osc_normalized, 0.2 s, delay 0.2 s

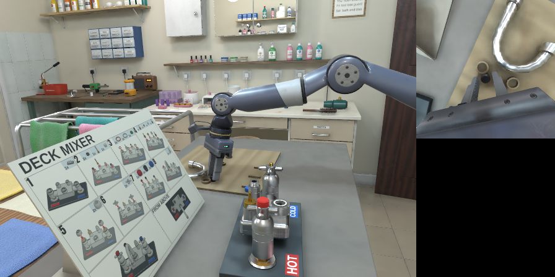R 767 91 31, 15 14 -98, 68 -73 0, 32. Base. Camera 446 941 416, 35 -89 -28, -93 -35 -4

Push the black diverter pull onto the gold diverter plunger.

[0.000, 0.000, 0.000, 0.000, 0.000, 0.000, 1.00, 0.000, 0.000, 0.000]
